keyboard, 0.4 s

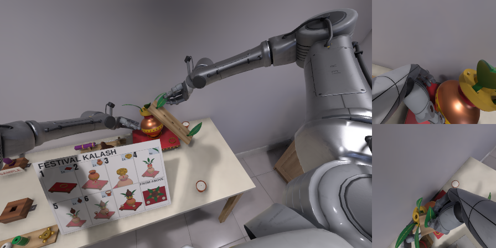R -95 379 611, -92 36 -15, 23 82 53, 1, tips 17 42 134, 25 58 135, 8 61 137, -12 53 130. L -274 550 589, 82 55 16, 46 -47 -75, 79, tips 11 -3 134, 25 -98 136, 6 -99 135, -12 -99 131. Base. Head -26 42. Camera 1398, 0 67 74, 100 0 0

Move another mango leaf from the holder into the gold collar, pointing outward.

R> d12 f2 s8 x1 L> x1
